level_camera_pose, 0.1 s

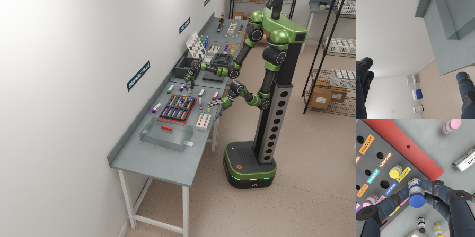R 79 1231 2042, 1 100 0, 87 -1 49, 15, tips 0 -17 145, 12 14 146, -12 15 147. L 218 1046 1428, -83 33 -46, 30 94 13, 126, tips 0 75 145, 12 -74 147, -12 -74 147. Base. Camera 1364, -1 61 79, 100 2 0
R520808761501600500587499549015t500500500i500500500m500500500 L554762607417533454530594513126t500500500i500500500m500500500 B500500500

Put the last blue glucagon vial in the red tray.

R508812750500600500587500549000t500508497i500494498m500494498
